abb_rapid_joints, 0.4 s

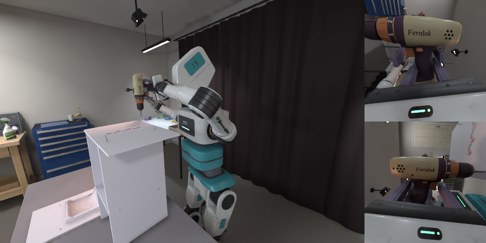R joints 118 74 -80 108 1 60 42, 319 -125 698, -10 99 1, -10 0 -99, 90. L joints 128 31 -85 117 4 1 47, 288 -169 718, 0 -100 9, 19 9 98, 47. Torso joints 399. Base. Camera 537 785 703, -41 -88 -22, -90 43 -3
T_ROB_R: MoveAbsJ [117.8,73.6,-80.4,108.0,1.3,60.3,42.3], vmax, fine, tool0;
T_ROB_R: g_MoveTo 90.3;
T_ROB_L: MoveAbsJ [127.7,31.2,-85.5,116.8,3.7,1.3,47.2], vmax, fine, tool0;
T_ROB_L: g_MoveTo 46.8;
Set_torso [398.7];
Set_base [0.0,0.0,0.0];

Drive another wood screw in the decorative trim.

T_ROB_R: MoveAbsJ [117.3,72.7,-80.4,106.0,1.0,61.4,41.9], vmax, fine, tool0;
T_ROB_L: MoveAbsJ [126.4,30.0,-85.0,114.7,3.0,2.1,46.3], vmax, fine, tool0;
T_ROB_L: g_MoveTo 36.9;
Set_base [-0.1,0.0,0.0];
